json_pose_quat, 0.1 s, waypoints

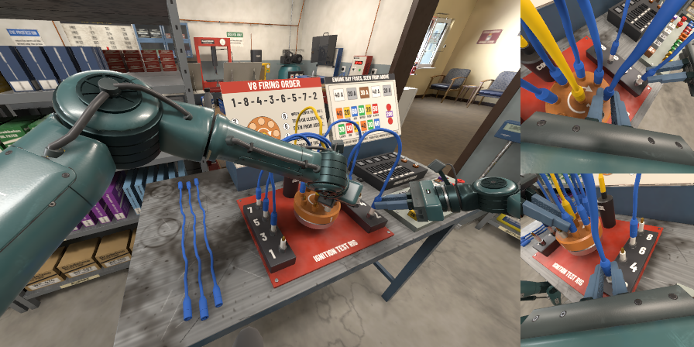R 487 -366 983, 46 73 -50, 85 -53 1, 14. L 487 -229 1020, 53 -46 -71, -65 -76 0, 14. Base. Camera 118 -5 1342, 83 -4 -55, -5 -100 0
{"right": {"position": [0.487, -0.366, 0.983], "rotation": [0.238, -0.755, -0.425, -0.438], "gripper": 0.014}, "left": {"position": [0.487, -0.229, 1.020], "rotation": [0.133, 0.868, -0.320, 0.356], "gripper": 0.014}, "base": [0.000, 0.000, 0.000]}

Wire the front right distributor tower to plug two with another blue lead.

{"right": {"position": [0.487, -0.366, 0.984], "rotation": [0.236, -0.756, -0.422, -0.440], "gripper": 0.000}, "left": {"position": [0.489, -0.229, 1.022], "rotation": [0.136, 0.865, -0.322, 0.360], "gripper": 0.000}}
